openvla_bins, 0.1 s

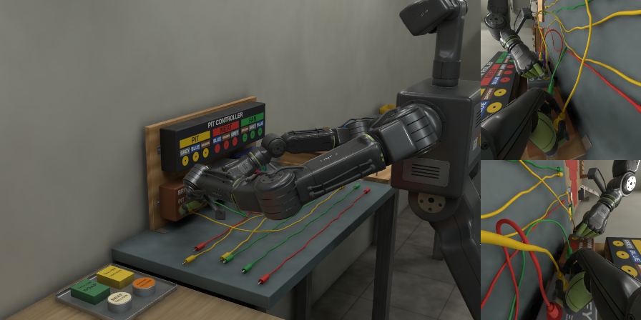R -58 105 1767, -60 59 54, -52 23 -82, 2, tips 19 35 107, 18 59 108, 6 45 63, -10 43 56, -22 42 51. L -156 148 1618, -60 57 57, -54 23 -81, 2, tips 18 -34 107, 19 -58 108, 7 -45 63, -10 -43 56, -22 -42 51. Base. Camera 653, 0 -96 -28

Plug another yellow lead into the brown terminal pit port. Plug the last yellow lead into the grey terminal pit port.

127 128 129 128 128 128 0 128 128 128 128 128 128 128 128 128 128 128 128 128 128 128 127 127 128 128 128 128 0 128 128 128 128 128 128 128 128 128 128 128 128 128 128 128 128 128 128
